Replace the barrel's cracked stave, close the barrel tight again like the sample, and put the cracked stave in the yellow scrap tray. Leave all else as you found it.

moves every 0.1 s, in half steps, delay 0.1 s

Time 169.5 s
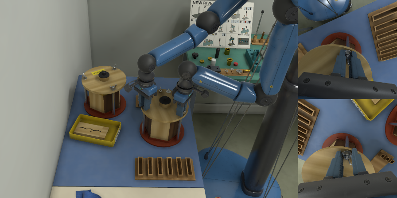C540 R506746523500600501431500572031e568661566 L545746515500600501449501414014e623702501

R503496500500420500500
R503498500500398500500
R503500500500394500500
R503500500500392500500
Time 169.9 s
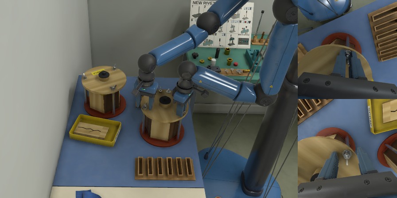C540 R506745523500600501402500520046e569662566 L545746515500600501449501414014e623702501

R502498499500392500500
R502498499500394500500
R500498500500394500500
R500498500500392500500
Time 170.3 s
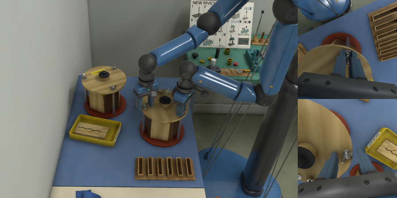C540 R506745523500600501419500442046e569663566 L545746515500600501448501414014e623702501

R502498499500392500500
R503498500500392500500
R503498500500394500500
R503498500500394500500
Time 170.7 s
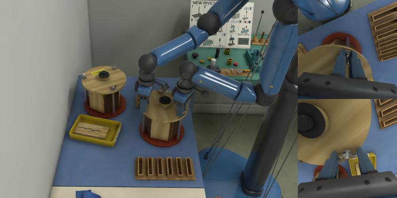C540 R506745523499600500488500401046e570663566 L545746515500600501448501414013e623702501

R502500499500396500500
R502500499500430500500
R503498500500472500500
R503498500
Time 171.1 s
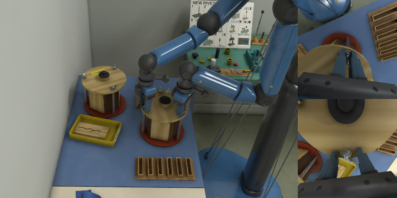C540 R506745523500600500548500412046e569663567 L545746515500600501448501414013e623702501

R500498500500500500460
R500498500500502500460
R503498500500502500460
hold
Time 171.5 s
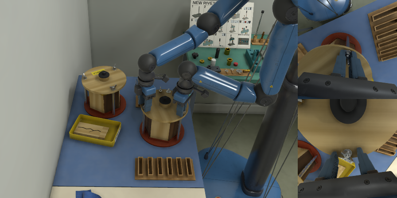C540 R506745523500600500548500412042e569663567 L545746515500600501448501414013e623702501

R503498500500500500466
hold
hold
hold
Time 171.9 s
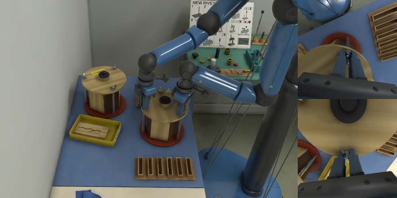C540 R506745523500600500549500413015e570663567 L545746515500600501448501414013e623702501

hold
hold
R503498500499520498500
R503498500499534498500
R504498499499526498500
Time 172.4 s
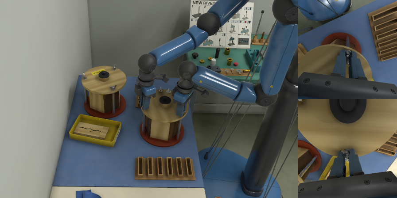C540 R506745523499600500546500411015e569663566 L545746515500600501448501414013e623702501

hold
R504498499499508498500
hold
L503500498497504500500
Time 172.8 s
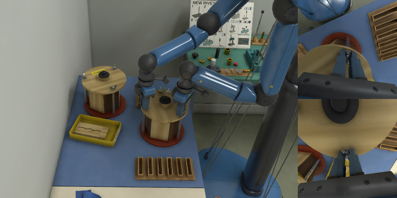C540 R506745524499600500538501407015e569663566 L545746515500600501448501414013e623702501

R504498499499502498500 L503500498497498500500
R504498499497496500518 L503500498497494500500
hold
hold
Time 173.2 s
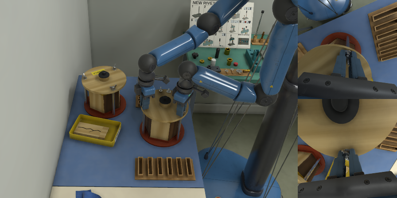C540 R506745524499600501540501408014e570663566 L545746515500600501450501414013e623702501

hold
hold
L503500498497498500500
R500498500500498500500
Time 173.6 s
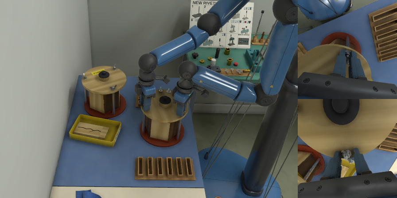C540 R506745524499600500539500408033e570664567 L545746515500600501450501413013e623702501

R500488500500492500500
R503476500500486500500
R507468507500480500500
R513466518500472500500
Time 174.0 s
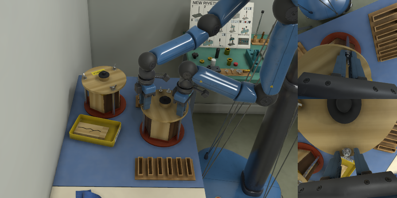C540 R506743524500600500545500411033e571665568 L545746515499600501450500413013e623702501

R528480544502462499500
R545494567502454499500
R555500581500448500500
R558500586500446500500
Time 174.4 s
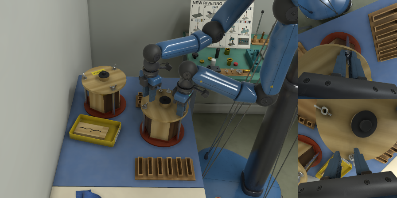C540 R512738533500600500568500426033e579678576 L545746515499600501451500413013e623702501

R551500576502452499500
R541502562502460499500
R528506539502472499500
R514508520502482499500
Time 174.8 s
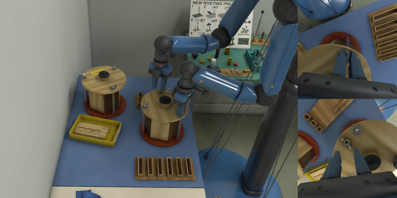C540 R522738549500600499589500455033e592691587 L545746515499600501451500413013e623702501

R505506507
hold
R503500500
hold
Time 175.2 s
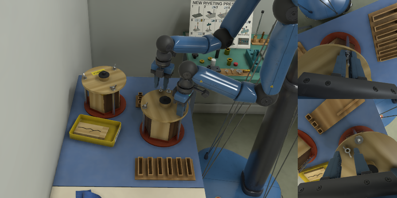C540 R524740552500600500593500463033e594692589 L545746515499600500451500413013e623702501

hold
R502502499500496500500
R503506500500494500500
R503516500500494500500
R503524500501496502500
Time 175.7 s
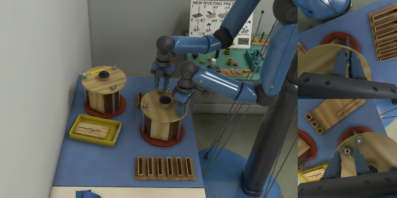C540 R525740552500600500594500465033e594692589 L545746515499600501451500413013e623702501

R503522500501498502500
R502516499
hold
R500502500
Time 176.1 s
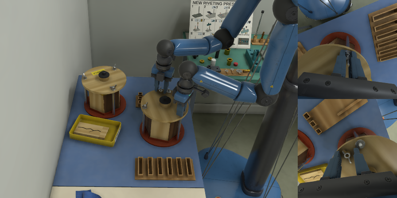C540 R525745552500600500594500467033e595692589 L545746515499600500451500413013e623702501

R500500500500500500468
hold
hold
R502498499
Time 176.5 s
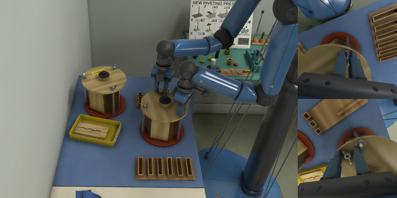C540 R525745552500600500594500467028e595692589 L545746515499600500451500413013e623702501

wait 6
R502498499
hold
hold
R503490500
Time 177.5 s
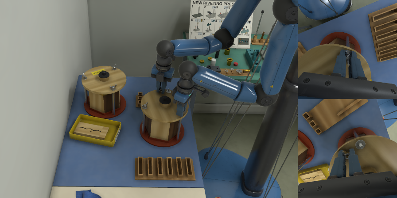C540 R525745552500600500594500467013e595692589 L545746515499600500451500413013e623702501

R504480499500498500500
R510476500
R517476503500498500500
R532486504500498500500
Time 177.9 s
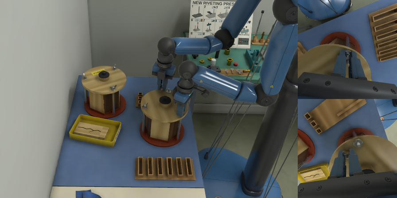C540 R526741552500600500595500468013e596693590 L545746515499600500451500413013e623702501

R546496507500496500500
R538502505
R524504503
R510508500
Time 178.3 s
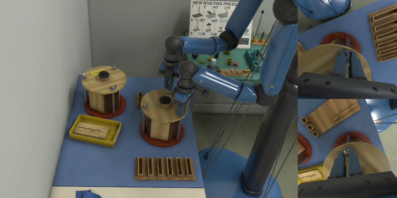C540 R534741554500600500595501470013e602696592 L545746515499600500451500413013e623702501

R502512499
R502512499
R502512499
R502508499
